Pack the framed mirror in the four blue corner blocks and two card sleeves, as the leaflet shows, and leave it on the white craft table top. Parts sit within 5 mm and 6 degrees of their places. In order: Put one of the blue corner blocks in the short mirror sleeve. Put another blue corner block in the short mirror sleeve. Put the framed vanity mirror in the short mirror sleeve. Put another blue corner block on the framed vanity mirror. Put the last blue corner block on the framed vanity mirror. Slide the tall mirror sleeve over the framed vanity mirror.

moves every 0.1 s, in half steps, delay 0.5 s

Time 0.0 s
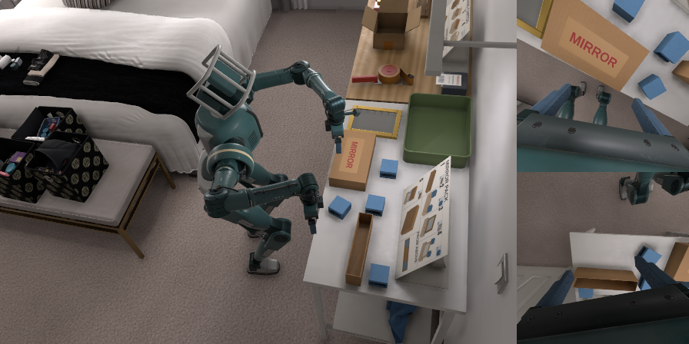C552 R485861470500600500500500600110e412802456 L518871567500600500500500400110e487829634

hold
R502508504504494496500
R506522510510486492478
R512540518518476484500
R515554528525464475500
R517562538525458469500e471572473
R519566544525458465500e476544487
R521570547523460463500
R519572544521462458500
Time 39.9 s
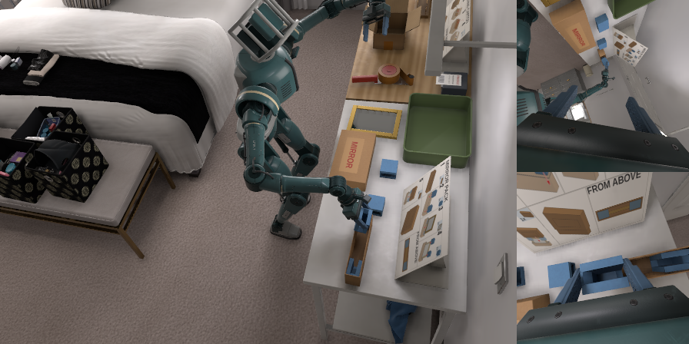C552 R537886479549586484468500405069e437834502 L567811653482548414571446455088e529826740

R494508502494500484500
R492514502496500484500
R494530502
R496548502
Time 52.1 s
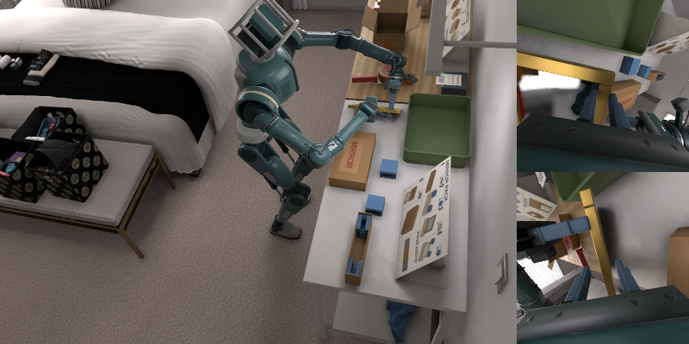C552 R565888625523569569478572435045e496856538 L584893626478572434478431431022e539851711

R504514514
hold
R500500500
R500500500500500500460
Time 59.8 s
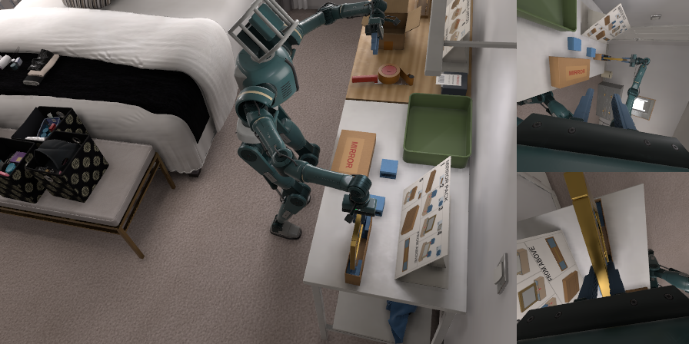C552 R526862463500600499405501530018e466821507 L567828652481542411475410463034e524837743

R498530502
R498540500
R500546500
R500538500
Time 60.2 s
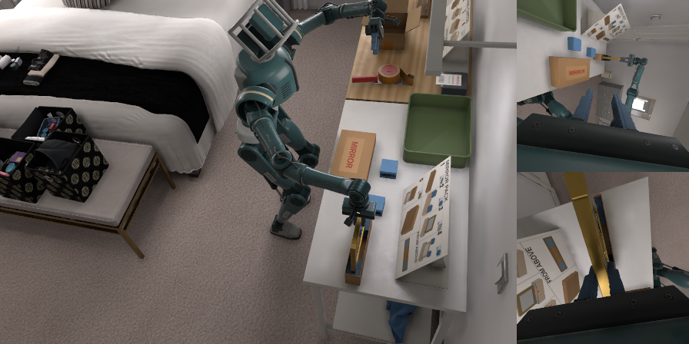C552 R527867463503600501405502532018e465823506 L567828652481542411475410463034e524837743

R500524502
R498512502
R498502502
R498498500
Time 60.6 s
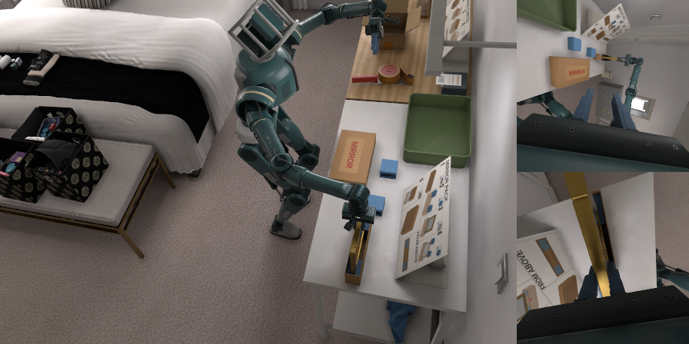C552 R527876463503600501405502532018e464826506 L567828652481542411475410463034e524837743

hold
R500498500
hold
hold
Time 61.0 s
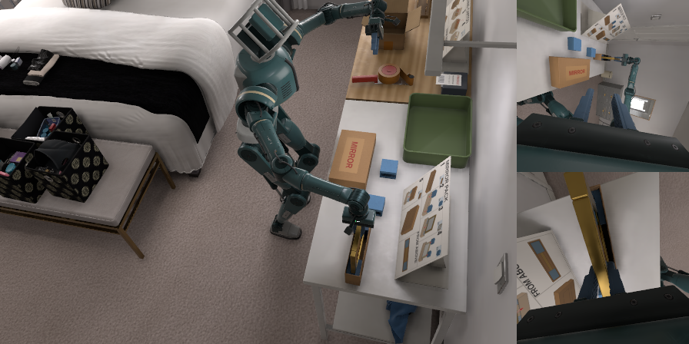C552 R527881463503600501405503532018e464829506 L567828652481542411475410463034e524837743

R500502500500500500525
hold
hold
hold
hold
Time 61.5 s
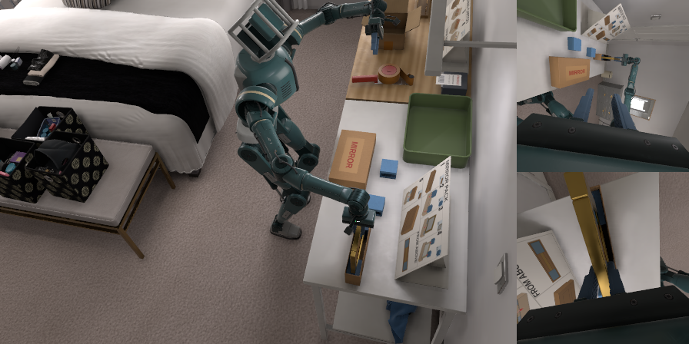C552 R527881463503600501405502531018e464829506 L567828652481542411475410463034e524837743

hold
hold
hold
hold
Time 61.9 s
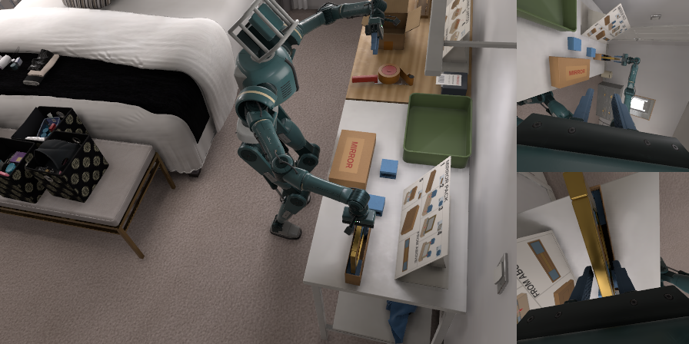C552 R527882463503600501405502531043e464829506 L567828652481542411475410463034e524837743

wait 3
R500474500e500480498
R500446500498498500500e494470498
R502424502494492498500e492472496
R506416506492484496500
R512428508488466494500
R516450512482450492500
R520468516480442492500
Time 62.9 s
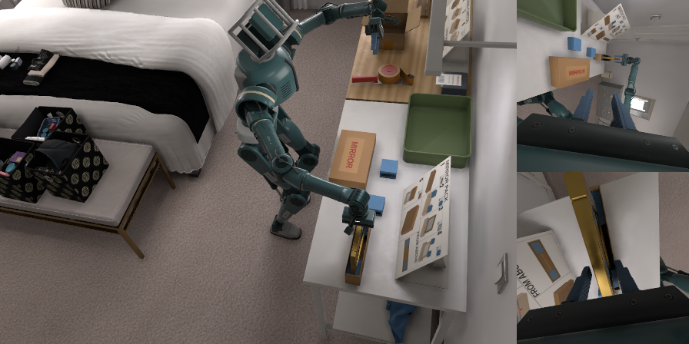C552 R527880463503600501405502531043e464827506 L567828652481542411475410463034e524836743

R520476518482440494540
R525480527484440496540
R529486535484440498539
R531496543484440500500
